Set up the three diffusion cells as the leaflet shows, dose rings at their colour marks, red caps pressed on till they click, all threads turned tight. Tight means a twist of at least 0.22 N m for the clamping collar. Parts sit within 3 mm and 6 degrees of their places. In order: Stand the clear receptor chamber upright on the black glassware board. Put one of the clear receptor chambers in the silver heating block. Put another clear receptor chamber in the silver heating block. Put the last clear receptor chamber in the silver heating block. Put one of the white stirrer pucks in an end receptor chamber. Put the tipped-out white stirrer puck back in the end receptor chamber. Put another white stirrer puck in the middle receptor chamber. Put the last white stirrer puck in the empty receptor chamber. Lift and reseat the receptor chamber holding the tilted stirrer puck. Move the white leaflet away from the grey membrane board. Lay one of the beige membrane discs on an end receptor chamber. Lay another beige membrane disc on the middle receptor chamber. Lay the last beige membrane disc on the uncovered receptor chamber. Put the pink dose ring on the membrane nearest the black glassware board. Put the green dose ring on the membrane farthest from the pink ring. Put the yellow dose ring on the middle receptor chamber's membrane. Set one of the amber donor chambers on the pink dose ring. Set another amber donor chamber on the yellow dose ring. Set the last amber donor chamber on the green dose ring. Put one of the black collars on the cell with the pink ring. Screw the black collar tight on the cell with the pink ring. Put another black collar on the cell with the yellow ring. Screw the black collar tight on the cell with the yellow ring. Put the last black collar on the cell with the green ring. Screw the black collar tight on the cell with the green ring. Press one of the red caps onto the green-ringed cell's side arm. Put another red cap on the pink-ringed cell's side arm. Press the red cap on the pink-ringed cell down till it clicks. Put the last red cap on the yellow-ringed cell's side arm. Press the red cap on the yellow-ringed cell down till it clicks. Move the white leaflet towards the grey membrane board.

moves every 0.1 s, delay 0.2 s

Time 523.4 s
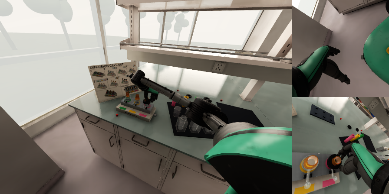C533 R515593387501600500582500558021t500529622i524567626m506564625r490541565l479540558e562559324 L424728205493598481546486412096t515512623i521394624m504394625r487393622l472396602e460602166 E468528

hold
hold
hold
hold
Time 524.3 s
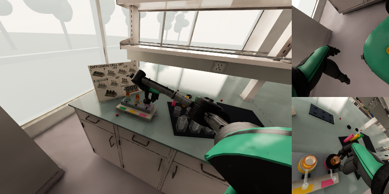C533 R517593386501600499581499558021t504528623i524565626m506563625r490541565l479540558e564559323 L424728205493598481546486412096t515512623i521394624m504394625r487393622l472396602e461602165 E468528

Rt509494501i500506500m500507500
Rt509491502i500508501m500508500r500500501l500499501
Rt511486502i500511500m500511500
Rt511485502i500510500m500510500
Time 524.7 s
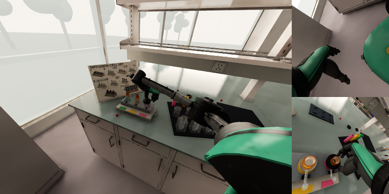C533 R517593386501600499582499558033t504525622i524573626m506573625r490541565l479539559e564559323 L424728205493598481546486412096t515512623i521394624m504394625r487393622l472396602e461602165 E468528

Rt510489501
Rt508494500
Rt504498500
Rt500501500
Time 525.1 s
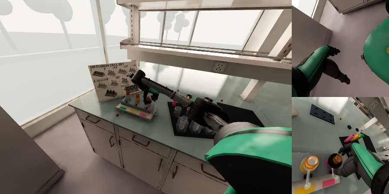C533 R516593387501600500582499558058t514509624i524583625m506583625r490541566l479539559e564559323 L424728205493598481546486412096t515512623i521394624m504394625r487393622l472396602e461602165 E468528

hold
Rt498502500
Rt499502500
Rt499502500
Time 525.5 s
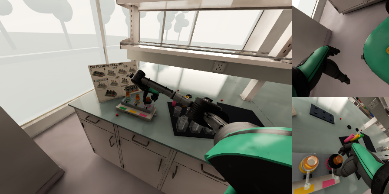C533 R516593387501600500582499558059t515509624i524583626m506583625r490541566l479539559e563559323 L424728205493598481546486412096t515512623i521394624m504394625r487393622l472396602e461602165 E468528

hold
Rt499502500
R499500500500498500500t500502500
R498500501500495500500
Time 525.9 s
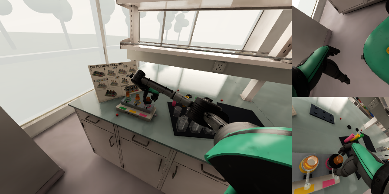C533 R516593387501600500582500558059t515509624i524583626m506583625r490541566l479539559e563559323 L424728205493598481546486412096t515512623i521394624m504394625r487393622l472396602e461602165 E468528

R497500502500491500500t500502500
R496500502500486500500
R496500501500483501500
R497500501500481501500t501500500
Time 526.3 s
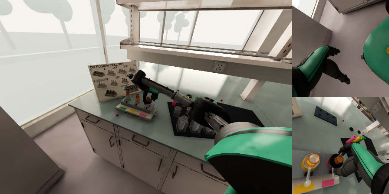C533 R515593387501600499574500567057t515511624i524583626m506583625r490541566l479539559e565559323 L424728205493598481546486412096t515512623i521394624m504394625r487393622l472396602e461602165 E468528

R497499501500481501500t500499500
R497499501500482500500t500499500
R497500501500482500500
R497500501500481501500
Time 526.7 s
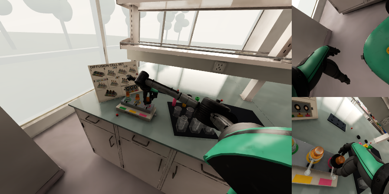C533 R513593388501600499553500585058t515511624i524583626m506583625r490541566l479539559e571558321 L424728205493598481546486412096t515512623i521394624m504394625r487393622l472396602e461602165 E468528

R497499502500482501500
R497499501500482501500
R497500501501484501500
R498500501501487501500e511495497
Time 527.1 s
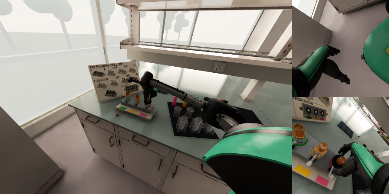C533 R512593388500600499529500596058t515510624i524583626m506583625r490541566l479539559e576557320 L424728205493598481546486412096t515512623i521394624m504394625r487393622l472396602e461602165 E468528

R498499501500492500500
hold
hold
hold
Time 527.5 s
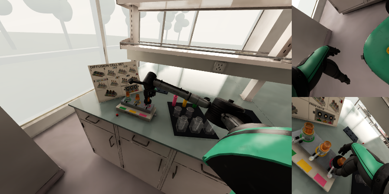C533 R511593389500600500517500599058t515510624i524583626m506583625r490541566l479539559e579556319 L424728205493598481546486412096t515512623i521394624m504394625r487393622l472396602e461602165 E468528

hold
R502499498500501501500t500504500i500497500m500497500
R503499497500503501500t500509500i500491500m500491500
R502499498500506500500t500503500i499499500m500499500
R500499500500508500500t500511499i499496499m500496499r500500499l500501499
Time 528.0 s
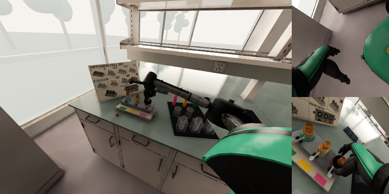C533 R512593388499600500518500598054t515512624i524581626m506581625r490541566l479539559e580556319 L424728205493598481546486412096t515512623i521394624m504394625r487393622l472396602e461602165 E468528

R499499501500509500500t501521496i499492498m500492497r500500497l501500497
R499500501500510500500t502528493i499487498m500487496l501500497
R499499501500510500500r500500497l501500497
R499499501500510500500t505529492i499486498m499483496r500500497
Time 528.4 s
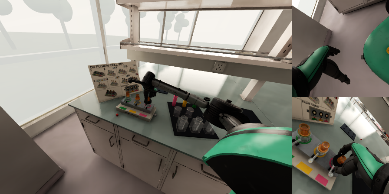C533 R512593388499600500531501595044t513518624i524576625m507579625r490540563l479539557e577557320 L424728205493598481546486412096t515512623i521394624m504394625r487393622l472396602e461602165 E468528

R500499501500510499500l500500498
R499499501500510499500t508530492r500500497l500500498
R499500501501510500500t510530492l500501498
R499500501501509500500
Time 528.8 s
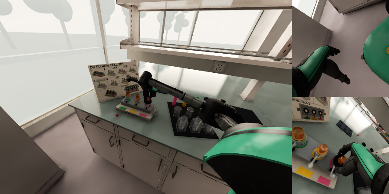C533 R512593388500600500543501590043t510518624i524574625m507579625r490540560l479539554e573558321 L424728205493598481546486412096t515512623i521394624m504394625r487393622l472396602e461602165 E468528

R499500501500506500500t513530492r500501498l500501498
hold
R500500500500499500500t516530492l500501499
Rr499501499l500501499
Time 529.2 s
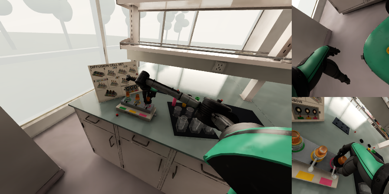C533 R511593389499600500550500587043t508518624i525574625m507579625r490541557l479541552e571558322 L424728205493598481546486412096t515512623i521394624m504394625r487393622l472396602e461602165 E468528

Rt517530492i497489497
hold
Rt517530492r500501499
Rt511520496i498492499m499489497
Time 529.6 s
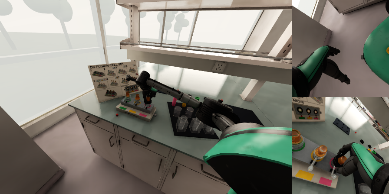C533 R511593388499600500548500588044t510518624i524574625m507579625r490542556l478542551e571558321 L424728205493598481546486412096t515512623i521394624m504394625r487393622l472396602e461602165 E468528

Rt495503499i501499500m500498499r500500501
Rt492498499i501501500m500501500r500499501
Rt493497500i501502500m500502500
R500500500t495498500i500503500m500502500
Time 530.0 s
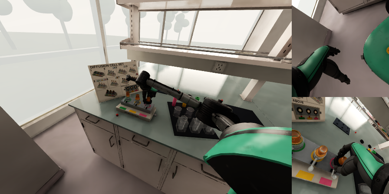C533 R511593388499600500548500587044t516518624i524574625m506579625r490542557l478542551e571558321 L424728205493598481546486412096t515512623i521394624m504394625r487393622l472396602e461602165 E468528

Rt497498500i500504500m500503500
Rt500493500i500506500m500505500r500500502l500499501
Rt503495500m500503500r500500504l501498505
Rt504497500m500499500r500499503l500499504
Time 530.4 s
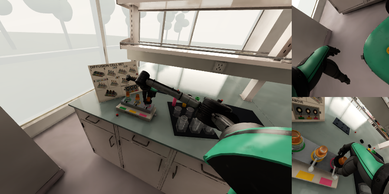C533 R511593388499600500549500587053t510513624i524579625m506583625r490541557l478541551e571558321 L424728205493598481546486412096t515512623i521394624m504394625r487393622l472396602e461602165 E468528

Rt503500500i499502500r500498504l500499503
R500497500r500498503l500500502
R500490500t501501500r500499503
R500482500r500500502l501500502
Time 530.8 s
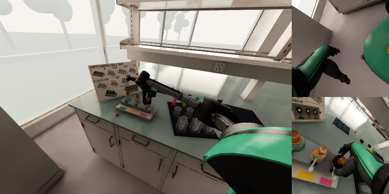C533 R511593388500600500549500587057t514510624i524582625m506583625r490540562l478539555e571558321 L424728205493598481546486412096t515512623i521394624m504394625r487393622l472396602e461602165 E468528

R500475500
R504473499500501500500r500501502l500500502
R514478497500503500500l500500502
R528486495500505500500
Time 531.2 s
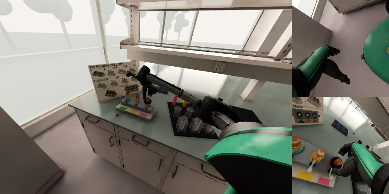C533 R512583388499600500549500587057t515511624i523582625m506583625r490540565l479539558e571555322 L424728205493598481546486412096t515512623i521394624m504394625r487393622l472396602e461602165 E468528

R544494495500506500500
R555498496500506500500
R559502498500505500500
R559503501499505500500e543482478
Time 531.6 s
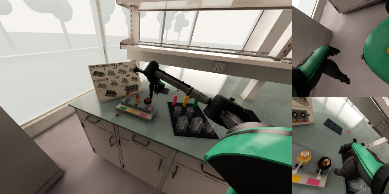C533 R528580386499600501556500583056t515511624i523582625m506583625r490540566l478539559e583553318 L424728205493598481546486412096t515512623i521394624m504394625r487393622l472396602e461602165 E468528

R558504505499504500500
R558503508499504500500
R557504511500504500500
R557504514500504500500
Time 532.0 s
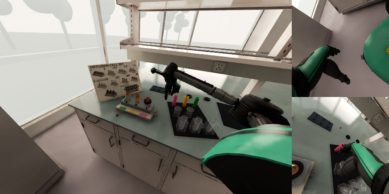C533 R552581388499600500561500579056t515511624i523582625m506583625r490540566l478539559e599546309 L424728205493598481546486412096t515512623i521394624m504394625r487393622l472396602e461602165 E468528

R557503517500504499500
R555503520500504499500
R553503523501504500500
R552503526501504500500
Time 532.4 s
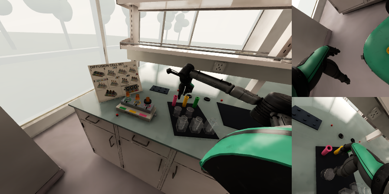C533 R573583393500600500565500576056t515511624i523582625m506583625r490540566l478539559e604541304 L424728205493598481546486412096t515512623i521394624m504394625r487393622l472396602e461602165 E468528

R552502528501504500500
R550501531501505499500
R549500533501505499500
R545501532500505499500
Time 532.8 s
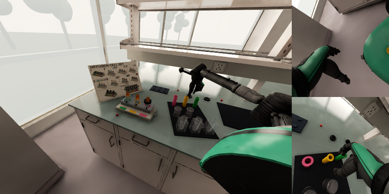C533 R595584404499600500569501573056t515511624i523582625m506583625r490540566l478539559e605540303 L424728205493598481546486412096t515512623i521394624m504394625r487393622l472396602e461602165 E468528

R537501524501505499500
R525500516501504499500
R513499507
hold
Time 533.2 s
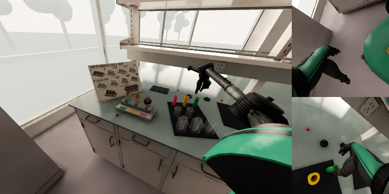C533 R614584415499600500574501567056t515511624i523582625m506583625r490540566l478539559e593545313 L424728204493598481546486412096t515512623i521394624m504394625r487393622l472396602e461602165 E468528

hold
hold
R499500501
B501498501
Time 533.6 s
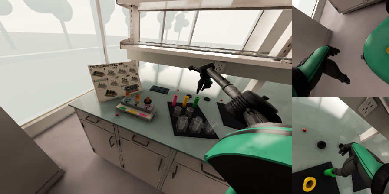C533 R614584416500600500574500567056t515511624i523582625m506583625r490540566l478539559e593545314 L424728205493598481546486412096t515512623i521394624m504394625r487393622l472396602e461602165 E468528

B505489508
B512476518
B516467525
B515468524
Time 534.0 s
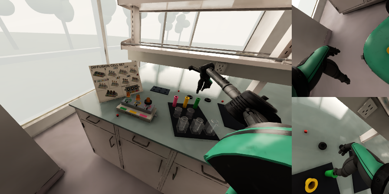C532 R614583416500600501574499567056t515511624i523582625m506583625r490540566l478539559e594546316 L425728206493598481546486412096t515512623i521394624m504394625r487393622l472396602e462602167 E468528

B510478516
B506487508
B507484509
B511473514
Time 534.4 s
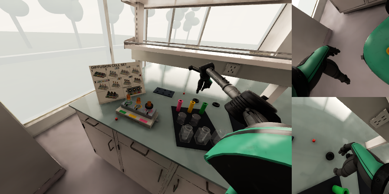C533 R614586415499600499575501567056t515511624i523582625m506583625r490540566l478539559e591545311 L423727203492598480546486412096t515512623i521394624m504394625r487393622l472396602e459602162 E468528

B514466517
B512469515
B507482509
hold
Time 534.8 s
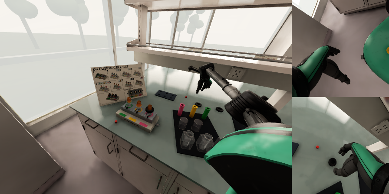C533 R614586415499600500575501567056t515511624i523582625m506583625r490540566l478539559e591545312 L423727203492598480546486412096t515512623i521394624m504394625r487393622l472396602e460602163 E468528

hold
hold
hold
hold
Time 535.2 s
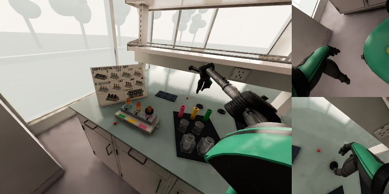C532 R614583416500600501574499567056t515511624i523582625m506583625r490540566l478539559e594546316 L425729206493598481546486412096t515512623i521394624m504394625r487393622l472396602e463602167 E468528

hold
hold
hold
hold
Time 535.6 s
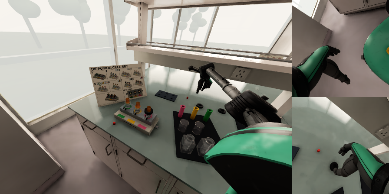C533 R614585416500600500574500567056t515511624i523582625m506583625r490540566l478539559e592545313 L424728204493598480546486412096t515512623i521394624m504394625r487393622l472396602e461602164 E468528

hold
R505505500500497500500t500496500i500504500m500504500
R509508497500495500500
R512518493500494500500
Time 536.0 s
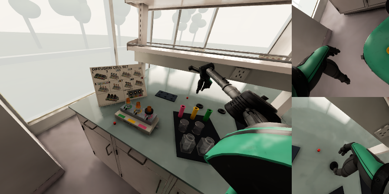C533 R615585416500600500573500568058t515510624i523583625m506583625r490540566l478539559e593546313 L424728204493598481546486412096t515512623i521394624m504394625r487393622l472396602e461602165 E468528

R515528492500494500500
R517536491500493500500
R517535491500492500500
R513529492500492500500
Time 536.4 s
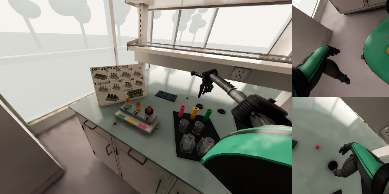C533 R620593413500600500568500573064t514507624i523586625m506586625r490540566l478539559e597547310 L424728205493598481546486412096t515512623i521394624m504394625r487393622l472396602e461602165 E468528

R509521494500494501500
R505512496500496500500
R502507498500498500500
hold
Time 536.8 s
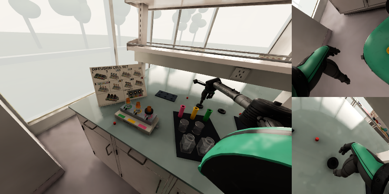C533 R625605410500600500560500580064t514507624i523586625m506586625r490540566l478539559e601548306 L424728205493598481546486412096t515512623i521394624m504394625r487393622l472396602e461602165 E468528

hold
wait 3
R499506501
R499512502
R499517502
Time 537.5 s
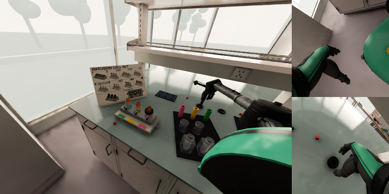C533 R625606410500600500559500580064t514507624i523586625m506586625r490540566l478539559e601548306 L424728205493598481546486412096t515512623i521394624m504394625r487393622l472396602e461602165 E468528

R500518501
R499516500
R500512500
R500507500
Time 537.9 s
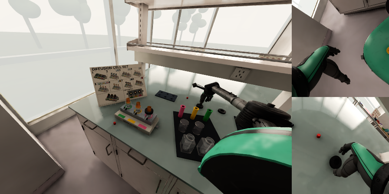C533 R625613411500600500559500580064t514507624i523586625m506586625r490540566l478539559e599552307 L424728205493598481546486412096t515512623i521394624m504394625r487393622l472396602e461602165 E468528

R500504500
hold
hold
R500500500
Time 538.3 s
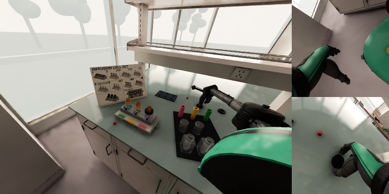C533 R625616411500600500559500580064t514507624i523586625m506586625r490540566l478539559e598553308 L424728205493598481546486412096t515512623i521394624m504394625r487393622l472396602e461602165 E468528

hold
Rt501505500i500496500m500497500
Rt501510500i500490500m500492500
Rt500512500i500488500m500488500
Rt500503500i500499501m500499500
Rt500509499i500497500m500498499r500500498l501500499
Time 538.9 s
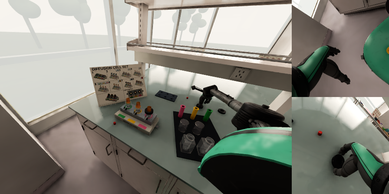C533 R625616411500600500559500580051t515514624i523579625m506581625r490540566l478539559e598553308 L424728205493598481546486412096t515512623i521394624m504394625r487393622l472396602e461602165 E468528

Rt501518497i499493499m500494498r500500497l501500497
R500499500t502520497i499490499m500490498r500500497
R500494500r500500497l501500497
R498488500500499500500t502520496i499487498m500488498r500500497
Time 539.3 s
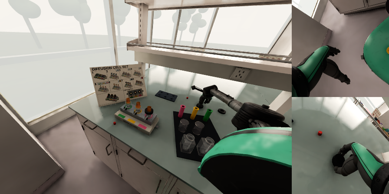C533 R625616411500600500559500580045t515518624i523578625m506579625r490540564l479539557e598553308 L424728205493598481546486412096t515512623i521394624m504394625r487393622l472396602e461602165 E468528

R489484500500497500500r500500497l500500498
R477483500500494500500i499488498r500500497l500500498
R464481500500494500500
R453478500500494500500t501521495r500501497l500501498
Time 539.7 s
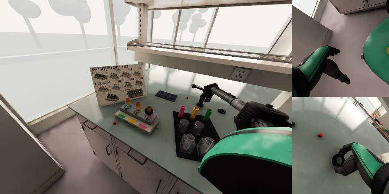C533 R623612411500600500558500581045t516518624i524577625m506578625r490540561l479540555e599551307 L424728205493598481546486412096t515512623i521394624m504394625r487393622l472396602e461602165 E468528

R447478500499495500500
R446478500499495500500
R446479500500495501500r499501499l500501499
R447480500500496501500
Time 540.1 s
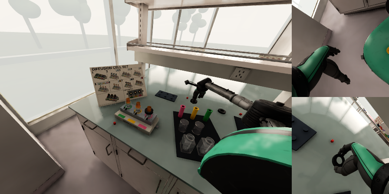C533 R603603411501600500550500586045t515518624i524577625m507578625r490541557l479541552e602548306 L424728205493598481546486412096t515512623i521394624m504394625r487393622l472396602e461602165 E468528

R446480500500496500500e488503511
R446480499499496500500r500502499
R446480499500496500500
R446481499500496500500
